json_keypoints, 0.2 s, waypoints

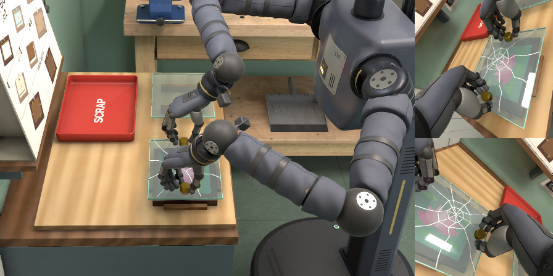R 506 54 70, 0 0 -100, 99 -14 0, 25, tips 15 27 124, 21 67 126, 4 67 125, -13 67 121, -28 70 110. L 532 230 69, 0 0 -100, -62 79 1, 22, tips 15 -28 124, 22 -66 125, 4 -65 124, -13 -65 121, -28 -66 110. Base. Camera 755 1415 1092, -18 -79 -59, -98 20 3
{"right": {"points": [506.1, 53.7, 189.6, 484.0, 57.2, 69.6, 528.2, 51.0, 69.6], "thumb": [15.3, 27.3, 124.1], "index": [21.2, 67.2, 125.6], "middle": [3.6, 66.6, 124.8], "ring": [-12.6, 67.0, 121.2], "little": [-28.1, 69.8, 109.5]}, "left": {"points": [532.2, 229.2, 189.4, 518.6, 246.3, 69.5, 544.7, 213.3, 69.2], "thumb": [14.5, -28.4, 123.7], "index": [21.5, -65.6, 125.0], "middle": [3.9, -65.4, 124.1], "ring": [-12.7, -64.7, 121.3], "little": [-27.9, -66.0, 109.7]}, "base": [0.0, 0.0, 0.000]}

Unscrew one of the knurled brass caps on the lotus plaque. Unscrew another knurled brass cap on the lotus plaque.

{"right": {"points": [506.3, 54.2, 188.6, 495.4, 70.9, 68.7, 516.7, 37.9, 68.6], "thumb": [14.9, 26.7, 124.3], "index": [21.2, 61.3, 125.6], "middle": [3.6, 62.7, 125.8], "ring": [-12.6, 63.1, 121.2], "little": [-27.1, 63.9, 109.5]}, "left": {"points": [531.5, 228.3, 188.8, 535.1, 246.3, 68.8, 528.3, 211.1, 68.7], "thumb": [14.5, -31.3, 123.8], "index": [20.5, -61.7, 125.0], "middle": [3.9, -62.4, 125.1], "ring": [-12.7, -62.2, 121.3], "little": [-27.9, -64.5, 109.7]}, "base": [-0.2, 0.0, 0.001]}
